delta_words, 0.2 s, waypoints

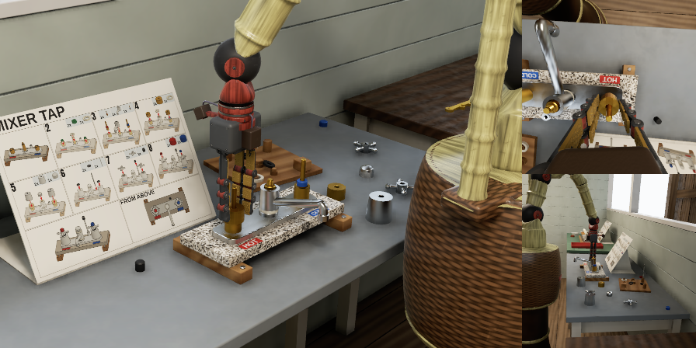R -21 704 1456, 1 100 -1, -60 0 -80, 39. Base. Camera 810, 2 40 92, 100 -4 0

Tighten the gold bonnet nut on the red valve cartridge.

R right 1 away 1 cw 27 close 9 B500500500
